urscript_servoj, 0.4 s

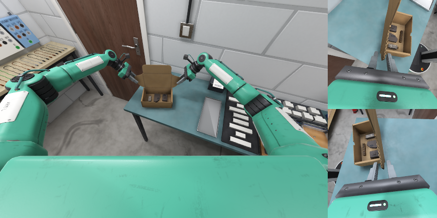R joints 60 28 -58 69 94 -74 -58, 716 -105 142, 0 64 -77, 100 -5 -4, 26. L joints 78 36 -91 61 125 -67 -77, 728 192 141, -5 -64 -77, -100 3 4, 26. Torso joints 732. Base. Head 0 56. Camera 128 0 670, 56 0 -83, 0 -100 0
servoj([1.0510, 0.4867, -1.0112, 1.2095, 1.6329, -1.2901, -1.0045]) # right
rq_move(194) # right
servoj([1.3579, 0.6214, -1.5813, 1.0704, 2.1796, -1.1701, -1.3462]) # left
rq_move(194) # left
set_torso([0.732])
set_base([0.000, 0.000, 0.0000])
set_head([-0.0014, 0.9776])

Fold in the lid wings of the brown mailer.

servoj([1.0514, 0.4859, -1.0112, 1.2085, 1.6327, -1.2921, -1.0037]) # right
rq_move(208) # right
servoj([1.3581, 0.6217, -1.5797, 1.0686, 2.1802, -1.1738, -1.3463]) # left
rq_move(208) # left
set_base([0.000, 0.000, -0.0003])
set_head([-0.0025, 0.9785])
